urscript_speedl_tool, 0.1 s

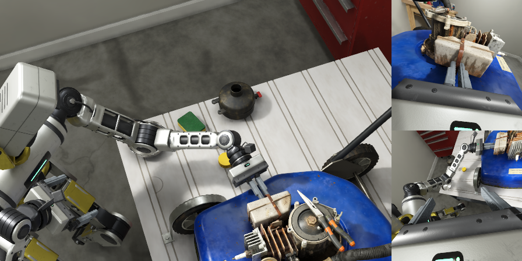R -385 1273 655, 44 64 63, 68 23 -70, 110. L 90 1572 785, 48 21 -85, -87 0 -49, 8. Camera 1823, -6 83 55, 100 7 0

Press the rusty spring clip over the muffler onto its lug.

speedl(in_tool([0.000, 0.000, 0.000, 0.00, 0.00, 0.00]), a=5) # right
rq_move(0) # right
speedl(in_tool([0.000, -0.002, 0.000, -0.17, 0.01, 0.04]), a=5) # left
rq_move(255) # left
